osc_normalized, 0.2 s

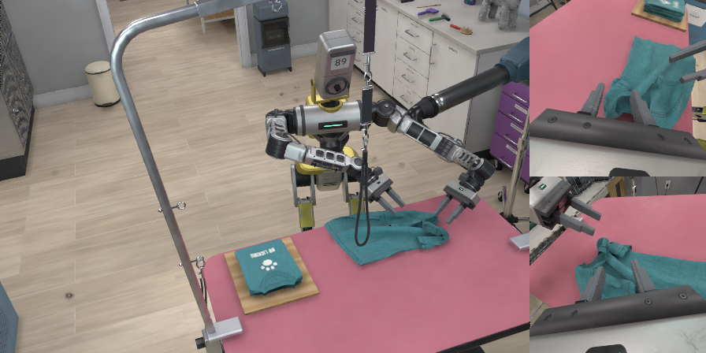R 515 166 1001, 62 60 -49, 70 -71 1, 46. L 591 305 1006, 38 -70 -60, -90 -43 -7, 47. Base. Camera 1963 -279 2189, -82 -1 -57, 5 100 -8

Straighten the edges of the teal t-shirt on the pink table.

[0.165, -0.168, 0.000, -0.060, 0.056, 0.025, 0.21, 0.010, -0.075, 0.007, 0.188, 0.053, -0.035, 0.21, 0.000, 0.000, 0.000]
